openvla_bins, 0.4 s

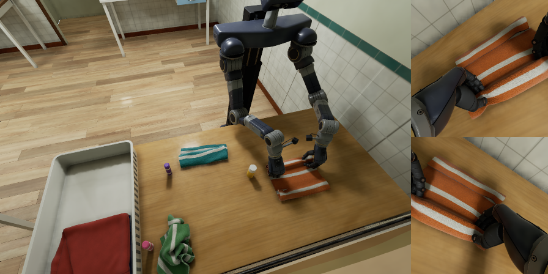R 383 174 998, 12 33 94, 23 91 -35, 20, tips 15 28 125, 21 64 125, 4 62 126, -12 61 122, -28 64 109. L 560 138 1022, -22 40 89, -24 -91 35, 19, tips 15 -27 125, 21 -60 126, 4 -61 126, -12 -59 122, -28 -62 109. Base. Camera 1733, -1 -59 -80

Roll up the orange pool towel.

128 129 128 153 123 131 5 128 128 128 128 123 128 128 124 128 128 123 128 129 122 128 128 129 128 154 123 131 1 128 129 128 128 130 128 128 133 128 128 134 127 128 133 128 128 128 128
